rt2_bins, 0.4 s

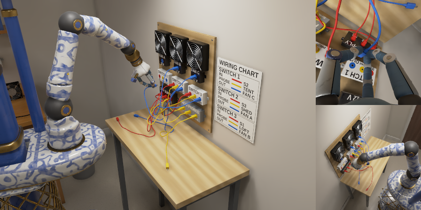R 516 251 202, 44 11 -89, -27 96 -2, 5, tips 0 -21 145, 3 2 145, -7 1 147. Base. Camera 179 -1123 771, 23 87 -44, 96 -28 -4

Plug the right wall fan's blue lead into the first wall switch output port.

0 152 132 126 129 128 129 204 128 123 132 133 130 135 123 130 136 128 128 128
